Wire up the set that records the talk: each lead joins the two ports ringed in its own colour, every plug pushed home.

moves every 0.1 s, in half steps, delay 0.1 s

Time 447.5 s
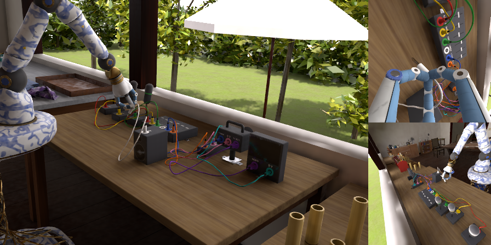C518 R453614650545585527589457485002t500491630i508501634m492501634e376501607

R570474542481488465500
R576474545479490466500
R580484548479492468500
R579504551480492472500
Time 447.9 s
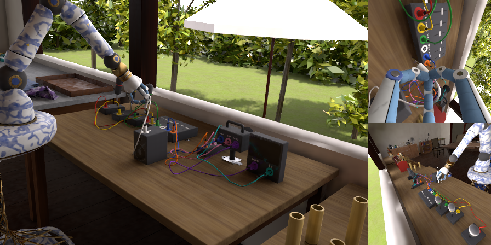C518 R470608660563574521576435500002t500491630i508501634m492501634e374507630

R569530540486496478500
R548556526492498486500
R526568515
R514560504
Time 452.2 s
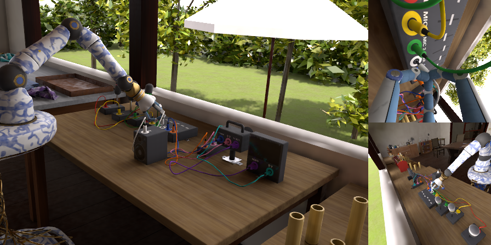C518 R483633668567573514572432512001t500491630i508501634m492502634e387528647

R504502498496500527500t500505497m515495489
R502502499497500524500
R502504499497500520500i484494489
R502510499498500513500
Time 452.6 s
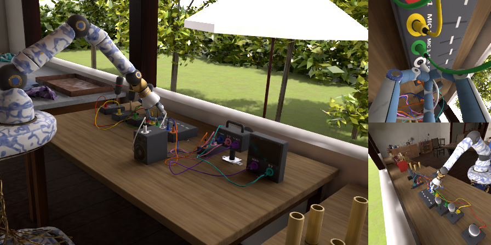C518 R484633668552584511583446514001t500491631i508501634m492502634e397527634

R500518500
R499528498499500503500
R499534498m515494489
R502538499
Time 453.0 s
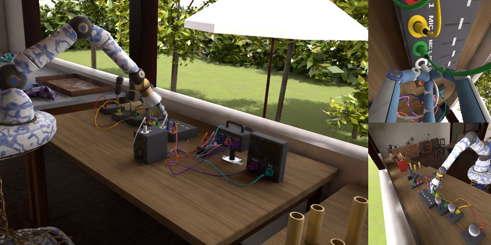C518 R484636668549586511585450514002t500491631i508502634m491502634e398529633

R500534500
R502540499
R502548499
R502554499
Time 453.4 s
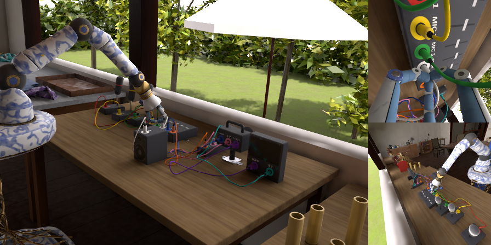C518 R484637668550586511585449514002t500493629i509503633m491504632e399530635

R505506502500500500500
hold
R505508502500500500500
hold
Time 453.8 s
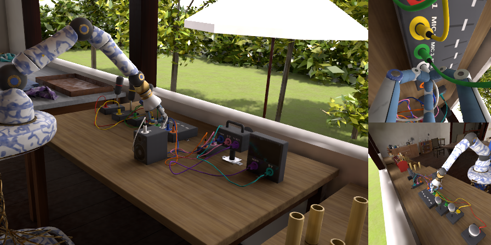C518 R484637668550586512585448514002t500491630i508502634m491502633e398529634

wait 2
R503508501
R503506501
R503504501
R500504500
R500502500
R500504500
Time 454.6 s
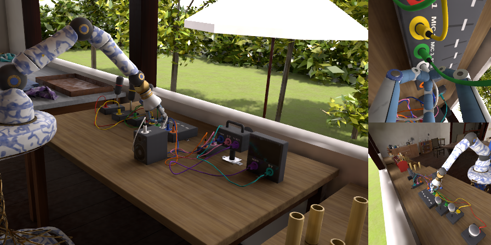C518 R484637668550586511585449514002t500491631i508501634m491502634e398529634

R500506500
R500508500
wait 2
R500502500i485495489m514495490
R500498500t500503498i487496491m513496492
R500492500t500502499i489497493m511497493
R500488500t500501500i490498495m509498495
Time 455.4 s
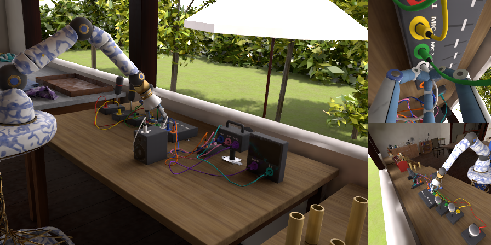C518 R484636668550586511585449514002t500491631i508501634m491501634e398528634

Rt500501500i491499495m508499495
hold
Rt500501499m509499495
hold
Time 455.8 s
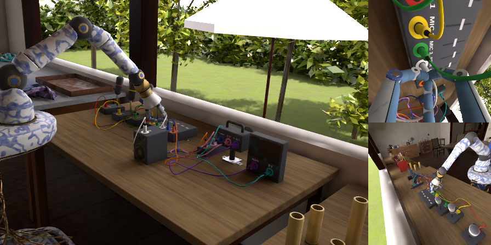C518 R484635668550586511585449514002t500490632i508501635m491501635e398528634

Ri492499495m508499495
hold
Rt500501500m508500496
hold
Rm507499496
Rt500499500i496501497m504501497
Rt500496500i502504497m499504497
Rt500494501i506507498m495506498
Ri506507499m495507499
Ri505505500m495507500
Rm496505500
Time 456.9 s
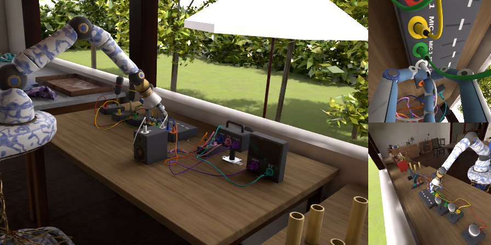C518 R484635668550586512585449514014t500484633i512507633m488506632e398528634

Ri501500500
R499496498t500498500i502501500m496503500
R495482496t500495500i505502500m493504500
R487464493t500495500
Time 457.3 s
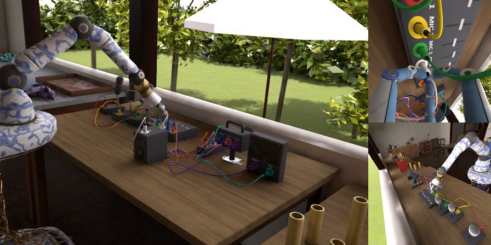C518 R483634668550586511585449514020t500483633i515508633m484510632e397526633

R476448485500500504500i503502500m495503500
R465438473498500510500
R453434455497500515500m499500500
R442436443493500522500m502498501
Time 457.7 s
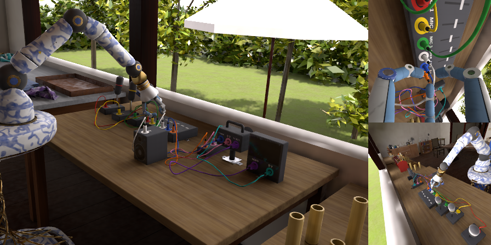C518 R477622663546588511587453514030t500479633i518511633m478514632e391515624

R437434438493500529500m503497501
R436432436495500532500m503498500
R436428436493500533500
R437426438493500533500
